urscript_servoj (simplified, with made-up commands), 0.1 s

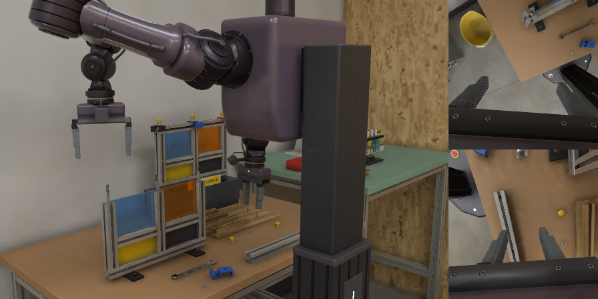R joints 85 55 -125 123 -53 -21 -112, 310 -194 885, 0 8 -100, 99 -11 -1, 50. L joints 147 69 -141 129 -82 16 -67, 363 305 1116, 0 0 -100, -50 -87 0, 110. Torso joints 840. Base. Camera -680 927 1344, 69 -70 -19, -71 -70 -1
right: servoj([1.4843, 0.9531, -2.1806, 2.1495, -0.9261, -0.3629, -1.9602])
right: rq_move(139)
left: servoj([2.5585, 1.1983, -2.4541, 2.2592, -1.4250, 0.2814, -1.1641])
left: rq_move(0)
set_torso([0.840])
set_base([0.000, 0.000, 0.0000])

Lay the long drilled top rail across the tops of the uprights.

right: servoj([1.3492, 1.1271, -2.1683, 2.1333, -0.8549, -0.4491, -2.2071])
left: servoj([2.5579, 1.1970, -2.4540, 2.2585, -1.4251, 0.2818, -1.1638])
set_base([0.000, 0.000, -0.0001])
